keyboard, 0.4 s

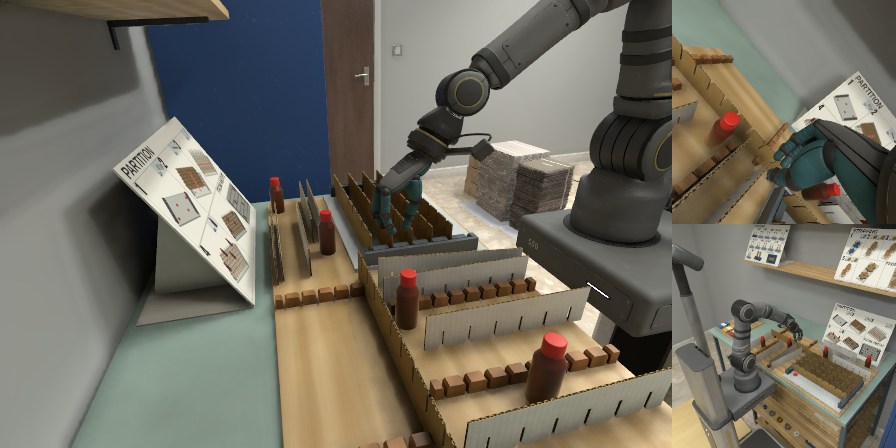R 87 268 533, 3 100 1, -97 3 -26, 11, tips 13 27 105, 17 51 106, 3 51 105. Base. Camera 402, -2 44 90, 100 5 0

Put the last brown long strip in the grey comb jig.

> a22 f7 s85 e1 j1
